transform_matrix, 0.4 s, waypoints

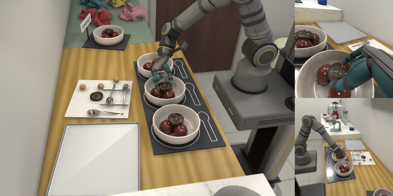R 425 -2 67, -21 48 -85, 92 40 0, 33, tips 13 7 105, 13 69 106, 5 38 54. Base. Camera 623 815 697, -12 -76 -64, -99 16 0
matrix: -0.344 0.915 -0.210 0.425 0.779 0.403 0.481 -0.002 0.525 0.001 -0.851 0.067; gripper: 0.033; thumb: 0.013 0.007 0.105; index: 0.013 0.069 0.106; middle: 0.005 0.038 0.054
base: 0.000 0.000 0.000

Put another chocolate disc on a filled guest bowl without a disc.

matrix: -0.341 0.917 -0.208 0.425 0.781 0.400 0.480 -0.001 0.523 0.002 -0.852 0.066; gripper: 0.041; thumb: 0.013 0.002 0.105; index: 0.013 0.075 0.106; middle: 0.005 0.037 0.056
